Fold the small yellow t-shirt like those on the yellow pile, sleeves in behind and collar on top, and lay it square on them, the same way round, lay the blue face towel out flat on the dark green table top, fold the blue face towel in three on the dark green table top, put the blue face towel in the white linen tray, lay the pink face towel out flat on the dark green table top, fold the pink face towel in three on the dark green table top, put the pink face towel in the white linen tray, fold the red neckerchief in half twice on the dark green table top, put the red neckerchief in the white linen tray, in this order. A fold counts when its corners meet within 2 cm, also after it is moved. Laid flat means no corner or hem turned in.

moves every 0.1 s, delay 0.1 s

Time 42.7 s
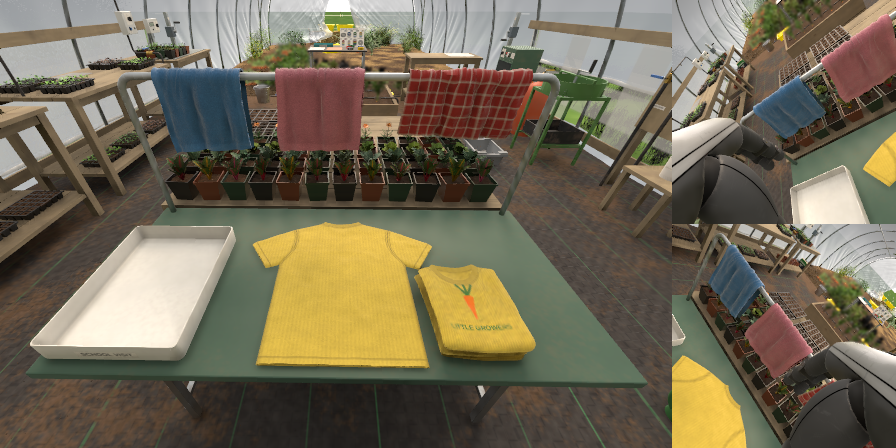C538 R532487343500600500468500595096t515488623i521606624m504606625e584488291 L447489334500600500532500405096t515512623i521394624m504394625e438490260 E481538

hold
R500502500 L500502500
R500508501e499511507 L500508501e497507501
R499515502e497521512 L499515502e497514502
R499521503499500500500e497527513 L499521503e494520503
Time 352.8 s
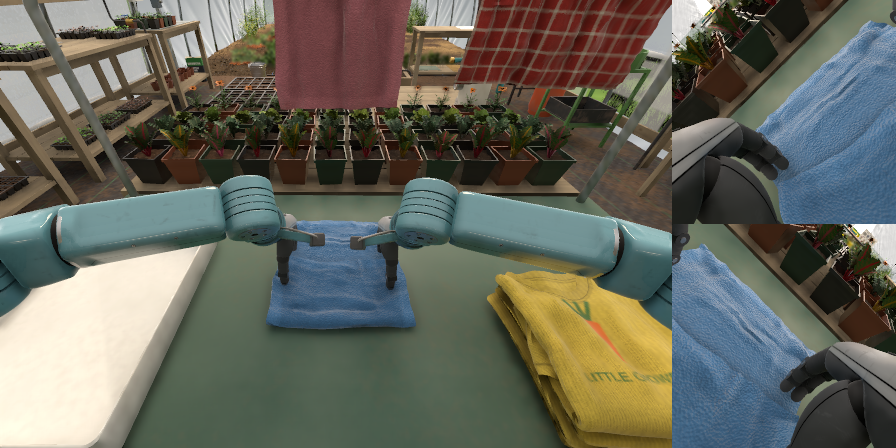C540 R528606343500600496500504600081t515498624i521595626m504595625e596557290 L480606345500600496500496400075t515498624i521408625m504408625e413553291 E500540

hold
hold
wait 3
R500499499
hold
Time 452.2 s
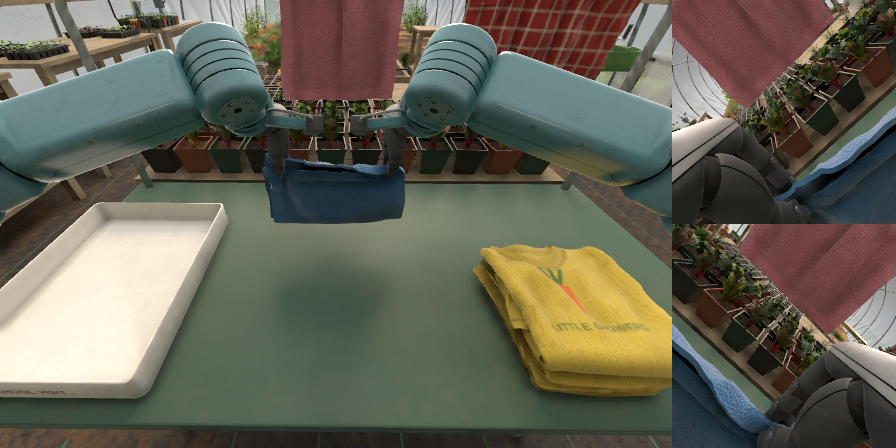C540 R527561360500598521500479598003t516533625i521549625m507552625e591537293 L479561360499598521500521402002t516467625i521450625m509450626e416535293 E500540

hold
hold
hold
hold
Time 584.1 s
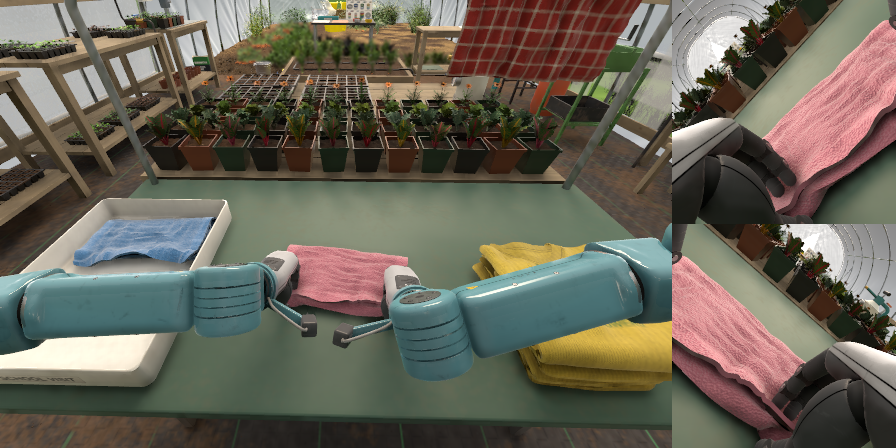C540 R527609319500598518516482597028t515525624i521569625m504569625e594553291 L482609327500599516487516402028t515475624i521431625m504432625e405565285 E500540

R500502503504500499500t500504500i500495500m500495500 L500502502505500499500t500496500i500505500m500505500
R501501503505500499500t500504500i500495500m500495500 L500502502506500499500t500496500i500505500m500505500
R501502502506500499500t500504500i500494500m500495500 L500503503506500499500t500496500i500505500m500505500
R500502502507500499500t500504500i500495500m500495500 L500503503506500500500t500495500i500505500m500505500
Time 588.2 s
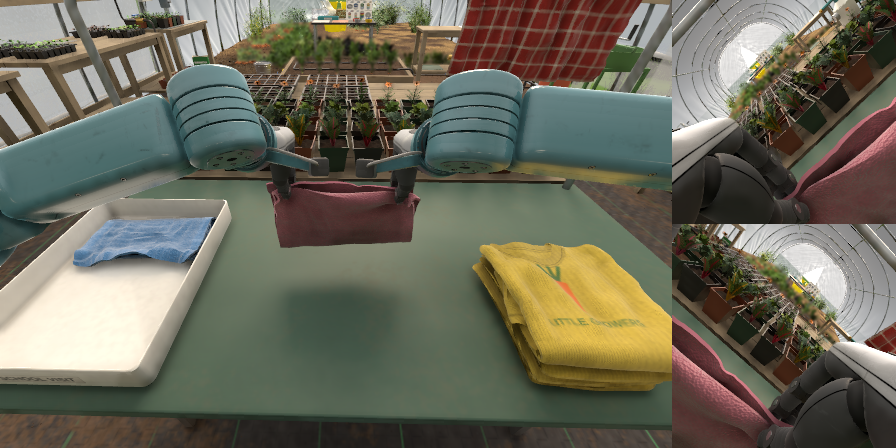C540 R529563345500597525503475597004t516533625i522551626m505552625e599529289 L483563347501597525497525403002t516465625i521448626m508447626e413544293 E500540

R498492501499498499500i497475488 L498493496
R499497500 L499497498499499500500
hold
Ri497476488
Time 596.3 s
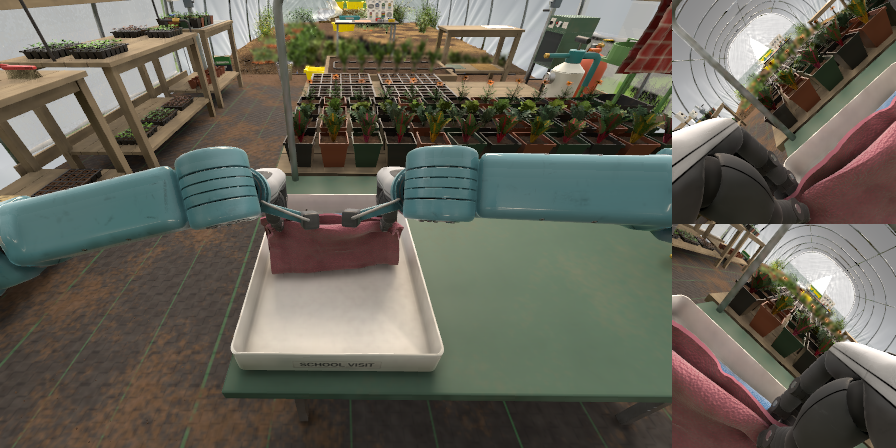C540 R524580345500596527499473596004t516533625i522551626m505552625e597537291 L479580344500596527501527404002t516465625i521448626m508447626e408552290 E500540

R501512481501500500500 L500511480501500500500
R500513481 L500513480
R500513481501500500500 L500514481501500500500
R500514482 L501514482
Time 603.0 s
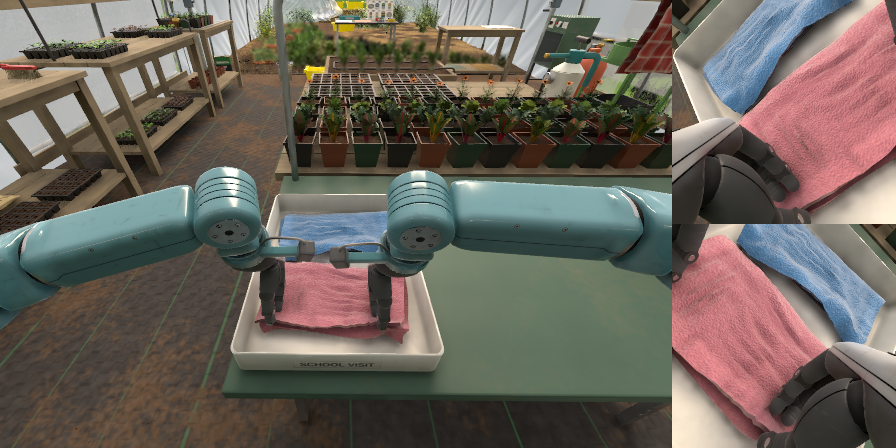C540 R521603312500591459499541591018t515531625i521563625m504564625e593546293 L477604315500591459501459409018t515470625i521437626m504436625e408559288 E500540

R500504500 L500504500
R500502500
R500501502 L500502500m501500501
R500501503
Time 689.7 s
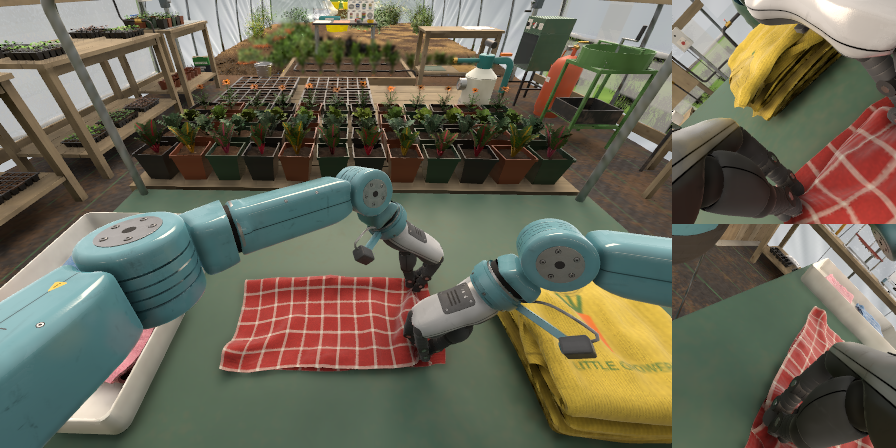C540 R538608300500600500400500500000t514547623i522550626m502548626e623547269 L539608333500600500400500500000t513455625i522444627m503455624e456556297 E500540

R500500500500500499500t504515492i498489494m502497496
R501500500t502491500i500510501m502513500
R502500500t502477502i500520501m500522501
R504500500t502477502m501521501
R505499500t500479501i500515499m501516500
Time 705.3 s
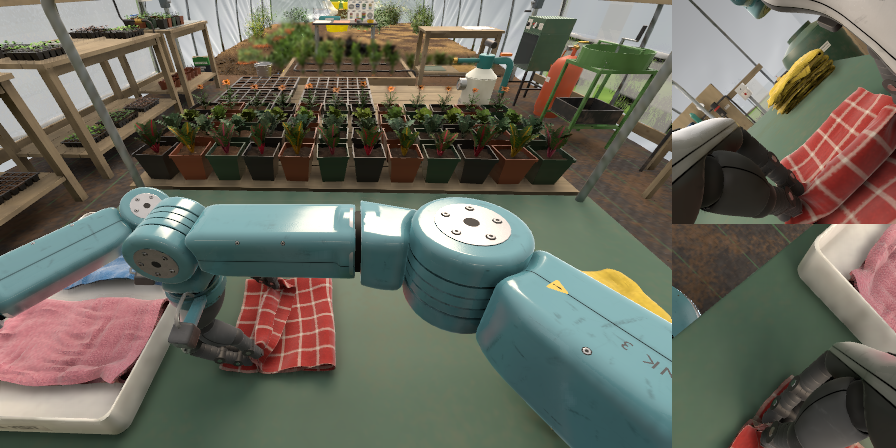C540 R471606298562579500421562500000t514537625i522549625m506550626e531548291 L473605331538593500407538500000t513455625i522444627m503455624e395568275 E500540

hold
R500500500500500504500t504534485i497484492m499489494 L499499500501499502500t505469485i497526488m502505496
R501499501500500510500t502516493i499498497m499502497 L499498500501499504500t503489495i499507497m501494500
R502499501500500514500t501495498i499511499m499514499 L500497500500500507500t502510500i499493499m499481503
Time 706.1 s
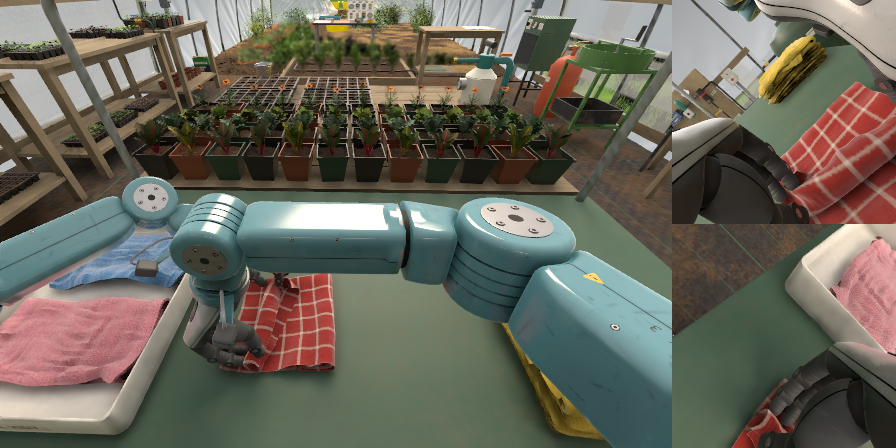C540 R470606298541591500409541500023t515527624i522565625m504566625e544552296 L473604331525597501403525499023t515470625i521433626m504432627e395564277 E500540

R501498500500500517500 L498497500500500512500m500500499e503484508
R500498500500500517500t500501500i500499500 L495497500499500511500t499499500i500501500
R499498500500500516500 L493497500499500510500
R496499500500500516500 L491498500500500509500
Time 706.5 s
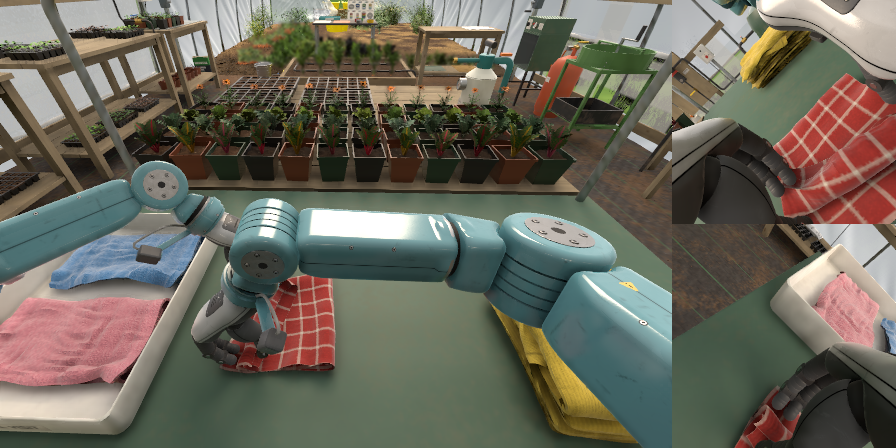C540 R470605298517599500401517500031t515524624i521570625m504570625e557558297 L471602331508600500400508499031t515476624i521430625m504431625e396558281 E500540

R494499500500500516500e519514497 L490499499500500509500
R491499500500500514500 L488499500500500508500
R490499500500500512500 L486498500500500507500
R488498500499500510500 L485498500500500506500
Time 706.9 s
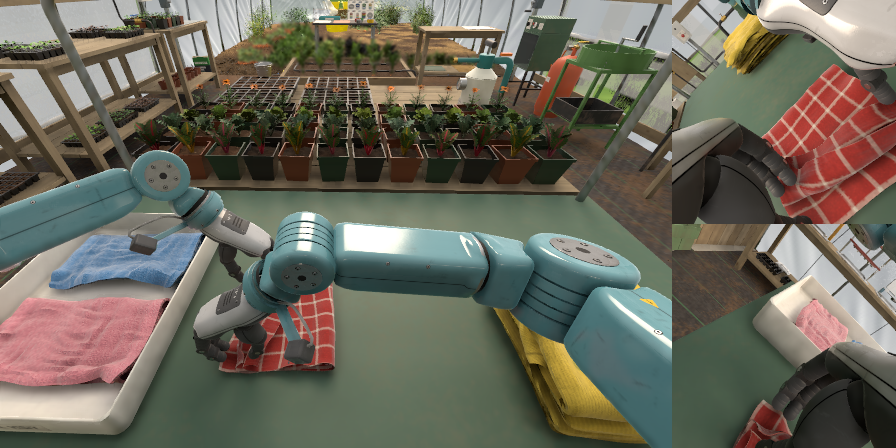C540 R466604298494600500400494500030t515524624i521570625m504570625e564564296 L466602331495600500400495499030t515476624i521430625m504431625e396555282 E500540

R488497500500500508500 L485498500500500505500
R487495500 L485497500500500503500
R487493500 L486494500
R489488500500500498500 L489489500500500499500
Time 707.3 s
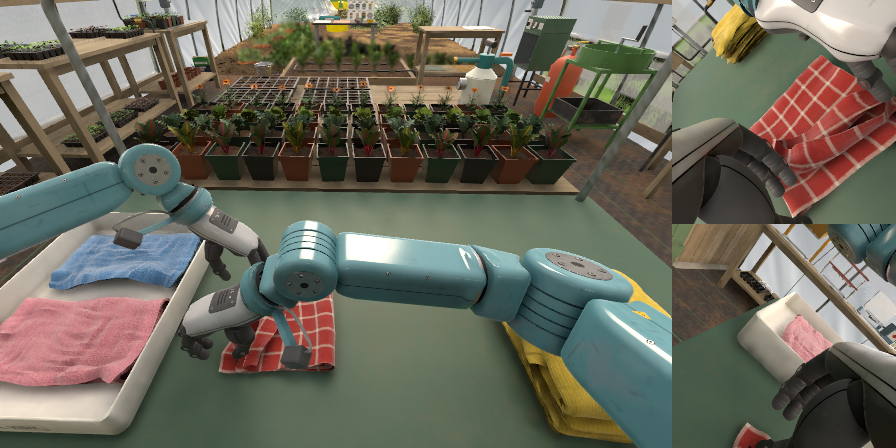C540 R461603298483599500401483500030t515524624i521570625m504570625e564567295 L459601331488599500401488499030t515476624i521430625m504431625e395553280 E500540

R493483500500500496500 L492485500500500498500
R497478500500500494500 L497481500500500496500
R499476500500500492500 L500479500500500494500
R501477500500500491500 L502480500500500493500
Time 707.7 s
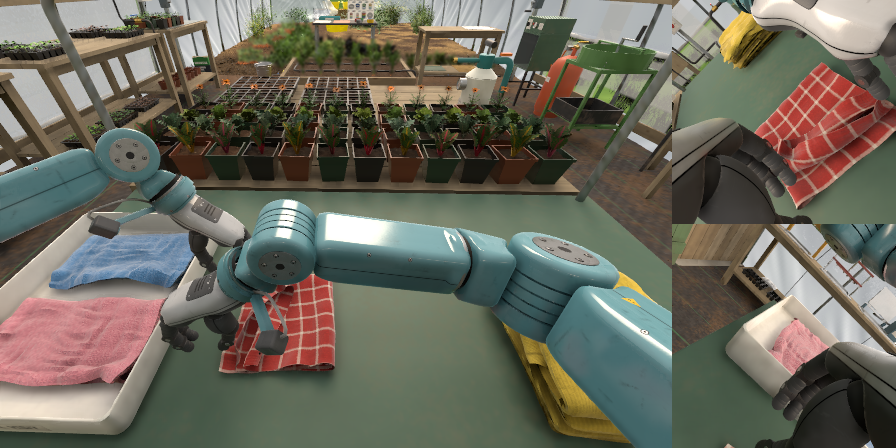C540 R458596298488599500401488500030t515524624i521570625m504570625e558561296 L456595331491600501400491499030t515476624i521430625m504431625e393551279 E500540

R503482500500500491500e489471504 L503483500500500494500
R502489500500500494500e494478503 L502491500500500496500
L501497500e499495500
Le500496500
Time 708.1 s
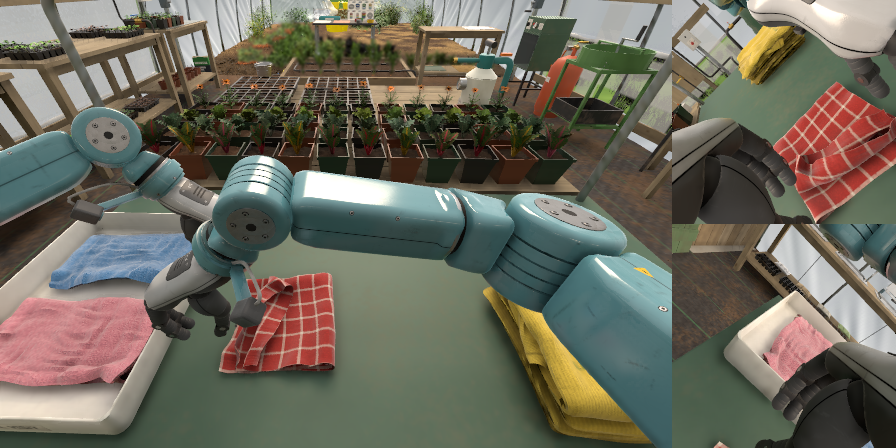C540 R459588298500600500400500500030t515524624i521570625m504570625e554551298 L457588331500600501400500499030t515476624i521430625m504431625e391550278 E500540

hold
hold
R506501502 L503501499500500501500t500504500i500497500m500497500
R512500503 L506501497t500509500i500491500m500491500
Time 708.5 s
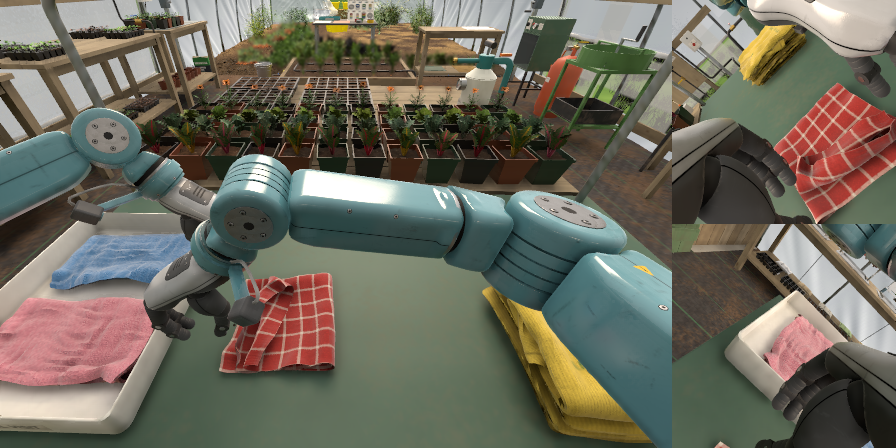C540 R459589298500600500400500500030t515524624i521570625m504570625e554551298 L457588331500600501400500499030t515476624i521430625m504431625e391549278 E500540

R519500504500500501500 L508502495500500502500
R523502506 L509504493500500503500
R525503507500500501500 L511505493499501503500
R525503506499500501500 L512505494499501503500
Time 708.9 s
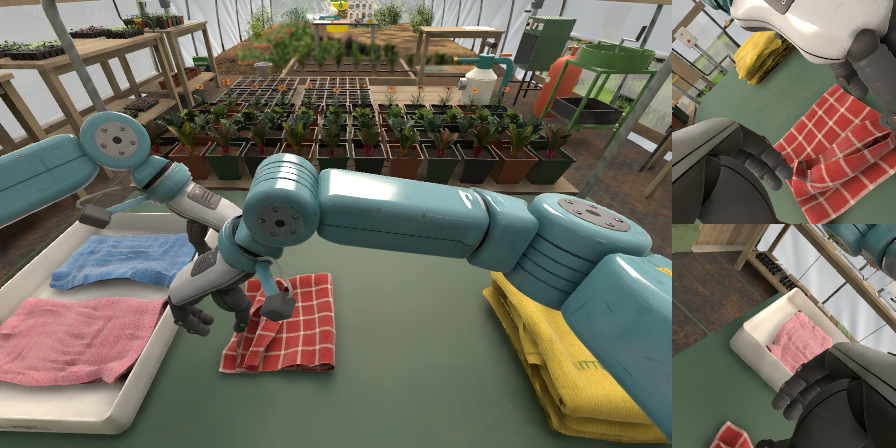C540 R466589300499600500400499500030t515524624i521570625m504570625e561552298 L460589329497600500400497499047t515484624i521422625m504422625e392549279 E500540

R525504506 L511506493500500503500
R525505506500500501500 L511507493500500503500
R524507505 L510508493500500503500
R523510506 L511508494500500502500
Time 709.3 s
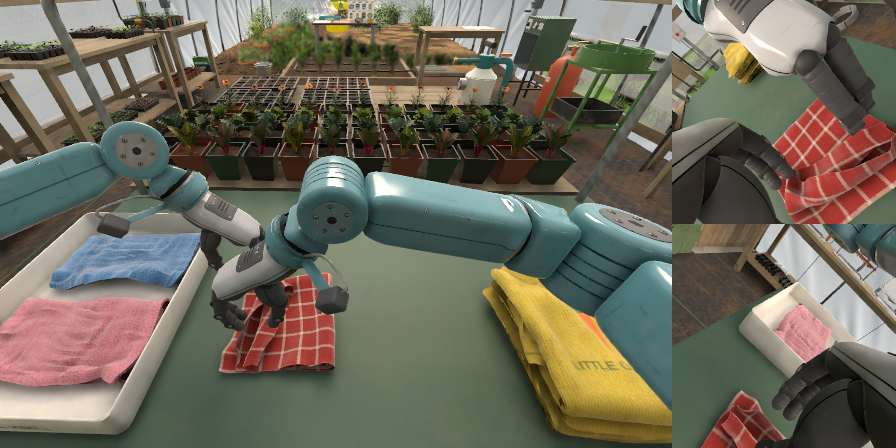C540 R477591303498600500400498500030t515524624i521570625m504570625e572555297 L465592326492600500400492500048t515485624i521422625m504422625e394550280 E500540

R522512506 L511509493500500502500
R522513505 L510510494500500502500
R520514505500500501500 L508512494500500503500
R517517505 L506514495500500503500
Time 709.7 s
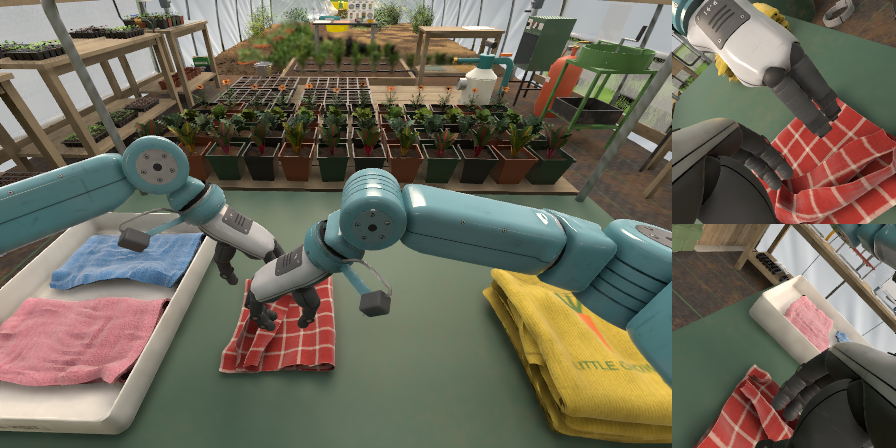C540 R487595305497600500400497500030t515524624i521570625m504570625e582558295 L469595323489599500401489500048t515485624i521422625m504422625e396551282 E500540

R512519504e512507495 L504516497500500503500
R507520502 L502517499500500503500
R504517501 L501514499500500502500
R502512500 L500510500500500501500
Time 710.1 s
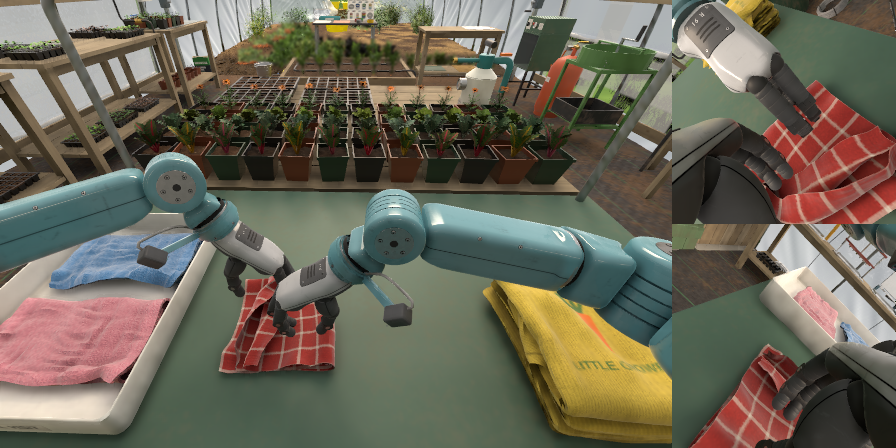C540 R492603307496600500400496500030t515524624i521570625m504570625e587562292 L471602322484599500401484500048t515485624i521422625m504422625e398553283 E500540

R500506500 L500505500500500501500
hold
R500500500
hold
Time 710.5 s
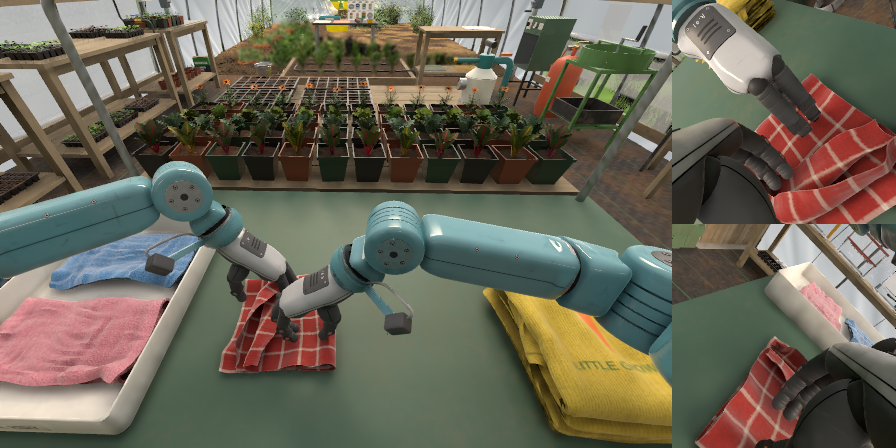C540 R492606307496600500400496500030t515524624i521570625m504570625e587564292 L471604322483598500402483500048t515485624i521422625m504422625e398554283 E500540

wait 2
R500501500
R500504500
R500506500
R500506500
R500505500
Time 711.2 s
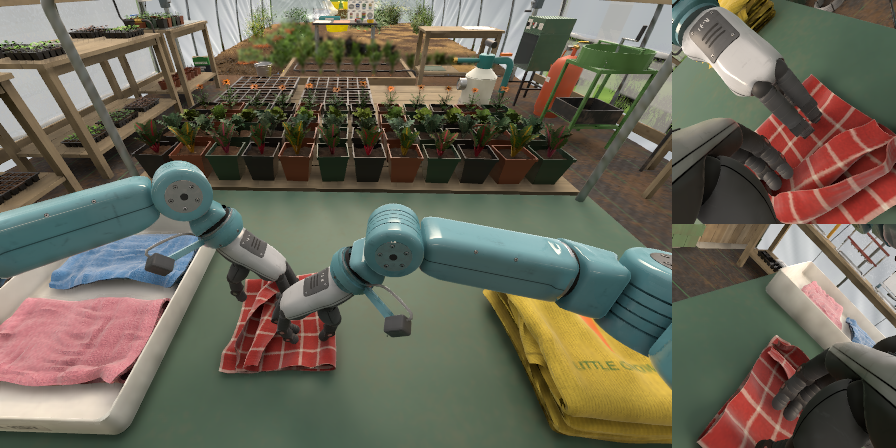C540 R492608307496600500400496500030t515524624i521570625m504570625e588564291 L471604322483598500402483500048t515485624i521422625m504422625e398554283 E500540

hold
R500502500
hold
hold
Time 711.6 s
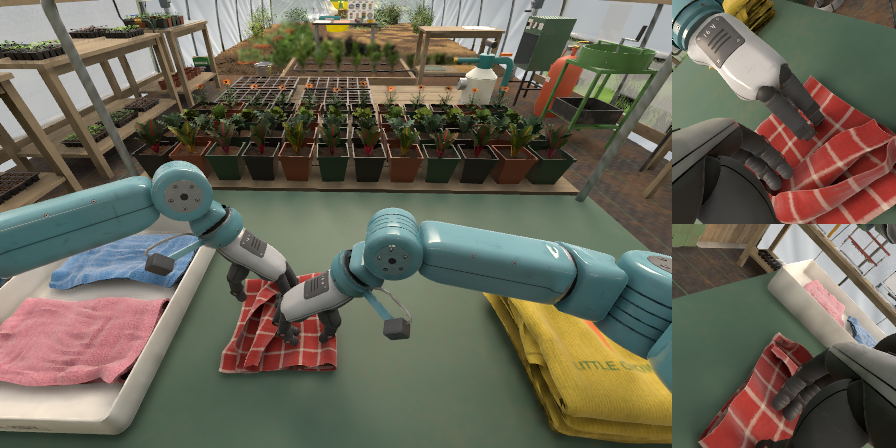C540 R492609307496600500400496500030t515524624i521570625m504570625e587565291 L471604322483598500402483500048t515485624i521422625m504422625e398554283 E500540

R499501500
hold
R500501500
hold
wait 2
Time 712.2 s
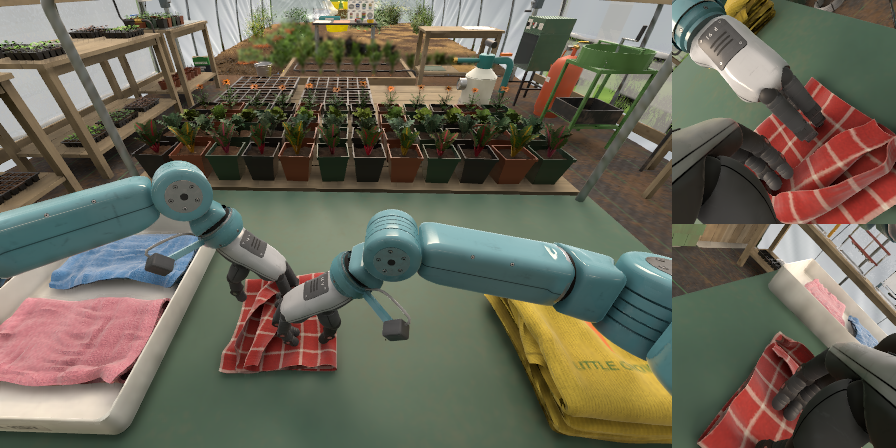C540 R492609307496600500400496500030t515524624i521570625m504570625e587566291 L471604322483598500402483500048t515485624i521422625m504422625e398554283 E500540

L501503501
L501505502e502498502
R500501500 L499505503
L497503503
L494502502
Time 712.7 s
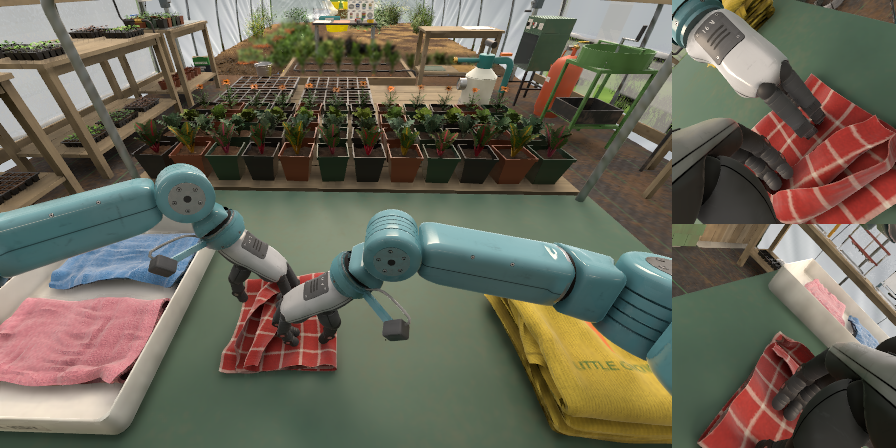C540 R492609307496600500400496500030t515524624i521570625m504570625e587566291 L471606323483598500402483500048t515485624i521422625m504422625e399553283 E500540

L492500501
L491499501
Rt501500500 L491498500
L493498500
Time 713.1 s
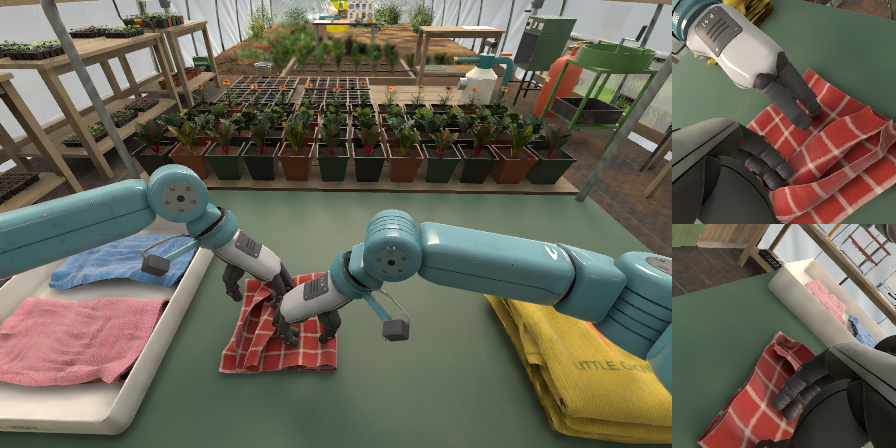C540 R492610307496600500400496500030t515524624i521570625m504570625e587566291 L468606323483598500402483500048t515485624i521422625m504422625e397554282 E500540

L496498500
hold
hold
hold
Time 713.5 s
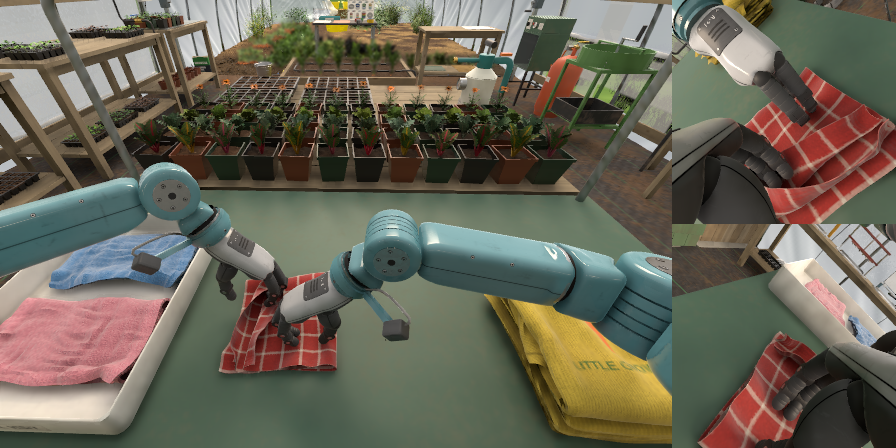C540 R492610307496600500400496500030t515524624i521570625m504570625e587566291 L466605323483598500402483500048t515485624i521422625m504422625e396553281 E500540

L500500501500500499500t500495500i500505500m500505500
L500501501500500498500
L500501501500500498500t500495500m500505500
L501501501500500498500t500496500i500504500m500505500
L501501500500500497500t500496500i500504500m500505500
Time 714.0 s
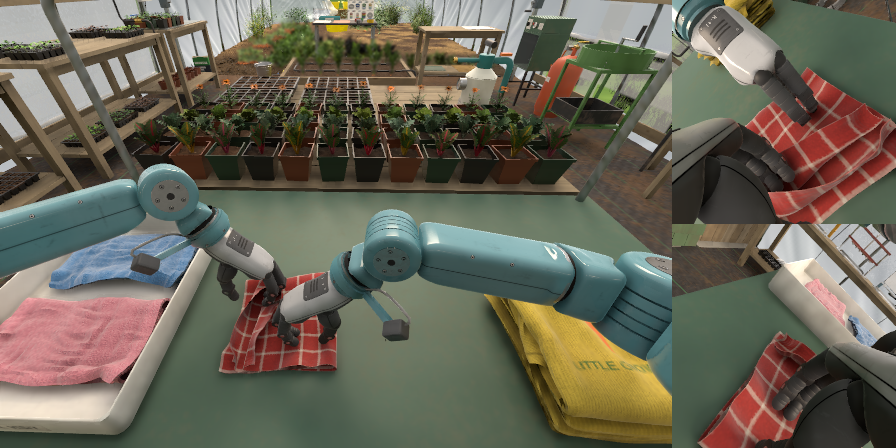C540 R492610307497600500400497500030t515524624i521570625m504570625e587566291 L466606324485599500401485500039t515480624i521426625m504426625e396554281 E500540

L500500500500500497500i500504500m500505500
L500500500500500498500t500496500i500504500m500505500
L501500501500500498500t500496500i500504500m500505500
L501500501500500498500t500496500i500504500m500505500
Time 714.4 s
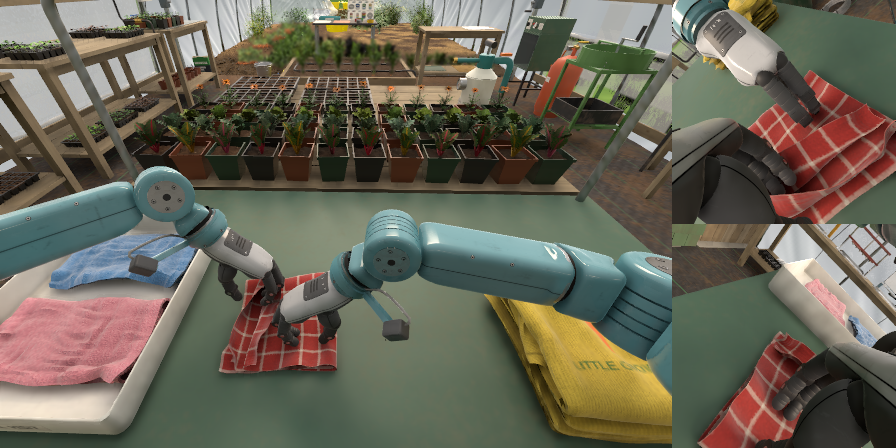C540 R492610307497600500400497500030t515524624i521570625m504570625e587566291 L467606324488599500401488500030t515476624i521431625m504432625e395555280 E500540

L500500501500500498500t500496500i500504500m500506500
Rt500501501 L500500500500500497500t500496500i500504500m500506500
L500499500500500497500t500496500i500504500m500506500
L500498500500500498500t500496500i500504500m500506500
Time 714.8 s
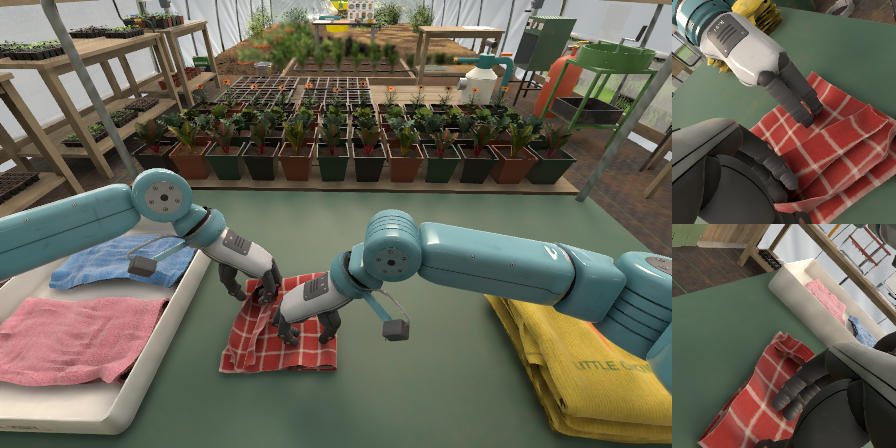C540 R492610307496600500400496500030t515524624i521570625m504570625e587566291 L467606324492600500400492500019t515472624i521436625m504439626e394555279 E500540

L500499501500500498500t500496500i500504500m500506500
L501499501500500498500t500496500i500504500m500506499
L501499501500500498500t500496500i500504500m500506499
Rt501500499 L502499501500500497500t500496500i500505500m500506500
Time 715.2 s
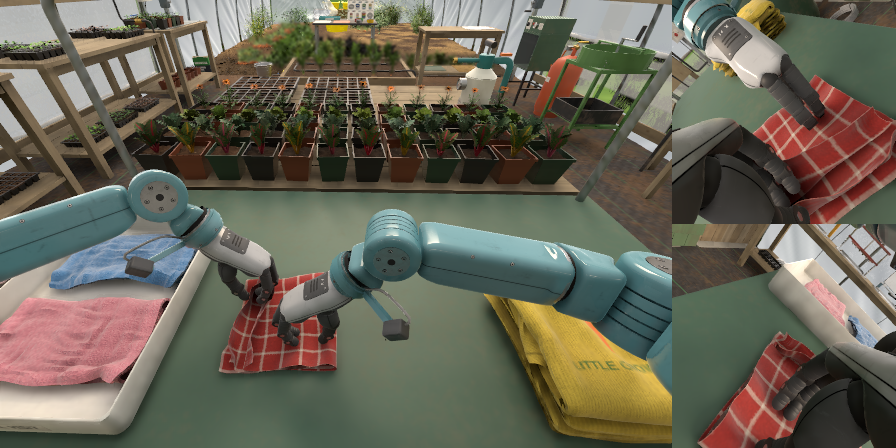C540 R492609307497600500400497500030t515525625i521570625m504570625e587565291 L467605324495600500400495500008t515467624i521441625m504447626e394556279 E500540

L502499500500500497500t500495500i500505500
L502499500500500498500t500495500i500505500m500503500
L502499500500500498500t500495500i500505500
Lt500495500i500505500
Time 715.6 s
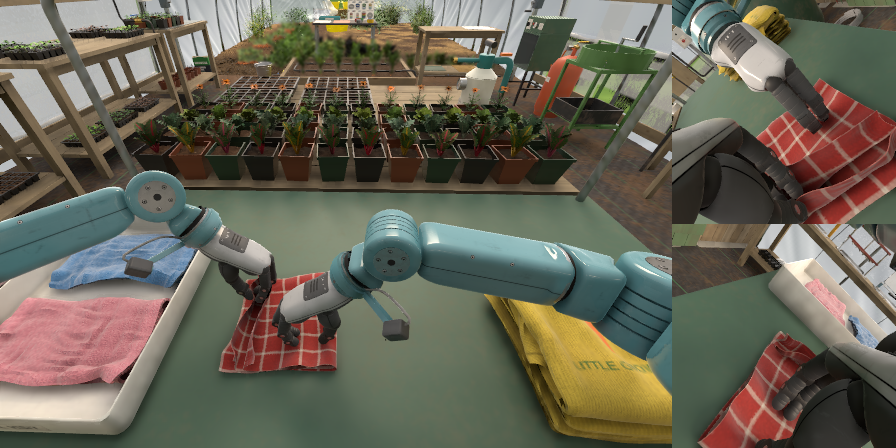C540 R492609307497600500400497500030t515525624i521570625m504570625e587566291 L468605324499600500400499500000t516462625i521446626m504452626e393557278 E500540

Lt500494500i500506499
Lt500492499i500506498
Lt500490496i499508497m501504498
Lt502477491i498516494m501508496
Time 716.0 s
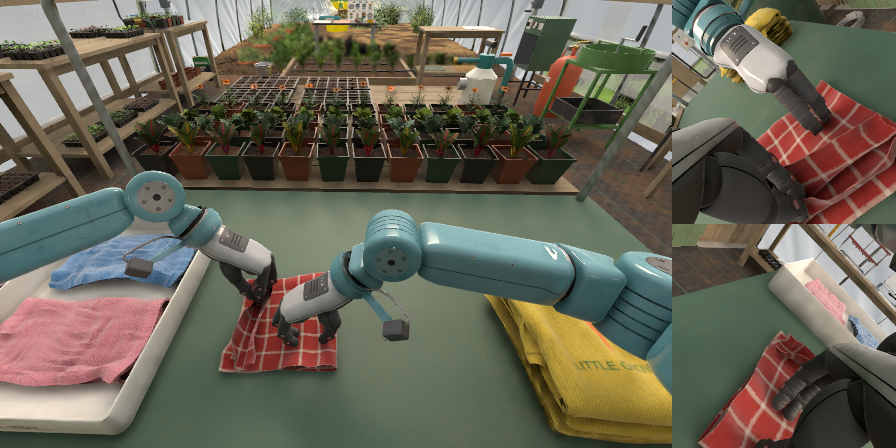C540 R492610307497600500400497500030t515524624i521570625m504570625e587566291 L468605324500600500400500500000t516461626i522447626m504452626e393557278 E500540

Lt503467483i496523489m501512493
Lt504465482i495524488
Lt504466483
hold
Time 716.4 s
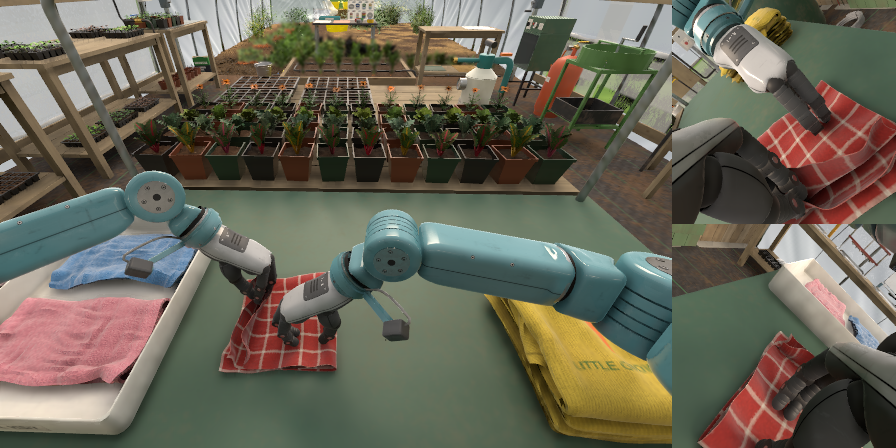C540 R492610307496600500400496500030t515524624i521570625m504570625e587566291 L468605324500600500400500500000t515458625i524449626m506453625e393557278 E500540

hold
hold
Rt500499500
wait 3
Rt500502500i500499500
Rt501507499i500496499m500498500
hold
hold
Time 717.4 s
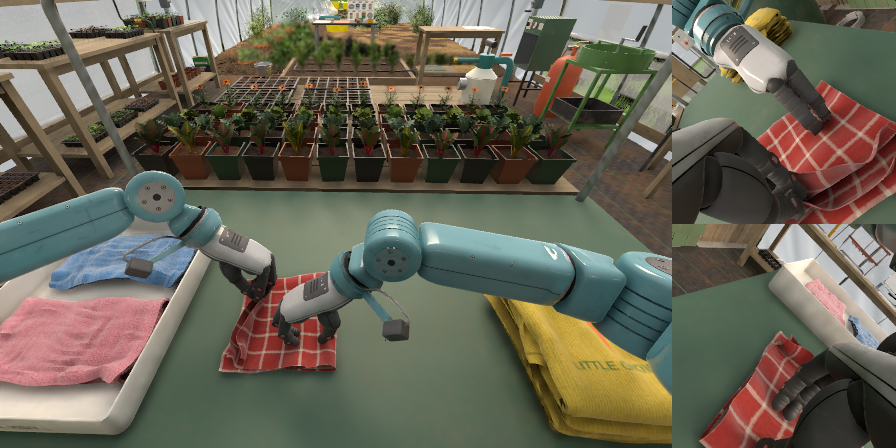C540 R492610307496600500400496500026t515527624i521567625m504569625e587566291 L468605324500600500400500500000t515458625i523449626m506453625e393557278 E500540

R500500500t500501500m500499500
Rt499499500
Ri500501501
Rt500498501
hold
hold
Ri500499500m500499500
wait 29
L498499500500500498500
